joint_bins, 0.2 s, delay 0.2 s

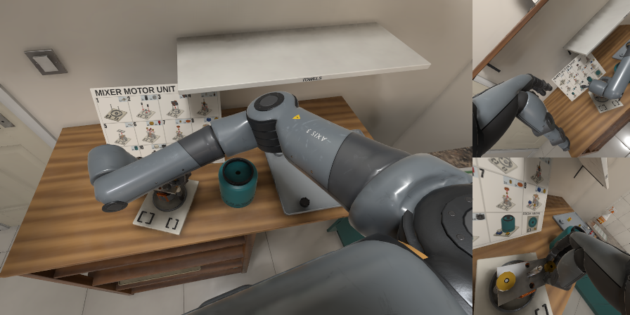R joints 74 12 -89 86 67 -110 168, 488 45 1025, 0 0 -100, 22 -98 0, 21, tips 15 27 123, 25 65 124, 6 64 123, -13 40 62. L joints 16 88 43 124 109 -104 25, 390 329 1486, 0 1 -100, -94 34 0, 96, tips 17 13 122, 29 -106 123, 6 -107 125, -18 -107 121. Torso joints 844. Base. Head -20 54. Camera 119 -23 1590, 56 -20 -80, -34 -94 0

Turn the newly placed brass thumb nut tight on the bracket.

138 150 104 164 93 163 76 88 128 125 128 128 132 128 128 132 129 128 128 130 127 127 128 128 127 128 127 255 128 128 128 128 128 128 128 128 128 128 128 128 129 128 128 128 128 128
